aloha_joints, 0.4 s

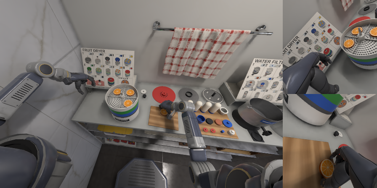R joints 28 15 -33 86 30 -67 -43, 508 -137 827, 6 -4 -100, 72 70 2, 46, tips 15 5 125, 15 89 126, 6 43 74, -10 40 66, -22 39 59. L joints 80 81 -81 90 93 -64 -20, 498 382 1052, 0 0 -100, -90 44 0, 69, tips 15 -5 124, 24 -88 125, 6 -89 125, -10 -40 66, -21 -39 59. Torso joints 643. Base. Head 5 50. Camera 110 8 1500, 64 6 -77, 9 -100 0
[1.403, 1.406, -1.414, 1.564, 1.620, -1.111, -0.356, 0.71, 0.015, -0.005, 0.124, 0.024, -0.088, 0.125, 0.006, -0.089, 0.125, -0.010, -0.040, 0.066, -0.021, -0.039, 0.059, 0.492, 0.266, -0.579, 1.497, 0.527, -1.168, -0.751, 0.48, 0.015, 0.005, 0.125, 0.015, 0.089, 0.126, 0.006, 0.043, 0.074, -0.010, 0.040, 0.066, -0.022, 0.039, 0.059, 0.643, 0.000, 0.000, 0.000, 0.088, 0.873]

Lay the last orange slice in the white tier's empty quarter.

[1.402, 1.406, -1.414, 1.563, 1.620, -1.111, -0.357, 0.72, 0.015, -0.005, 0.124, 0.024, -0.089, 0.125, 0.006, -0.089, 0.125, -0.010, -0.040, 0.065, -0.021, -0.039, 0.059, 0.493, 0.265, -0.579, 1.496, 0.527, -1.165, -0.753, 0.39, 0.015, 0.008, 0.125, 0.016, 0.084, 0.126, 0.006, 0.043, 0.073, -0.010, 0.040, 0.066, -0.022, 0.039, 0.059, 0.643, 0.000, 0.000, 0.000, 0.090, 0.870]
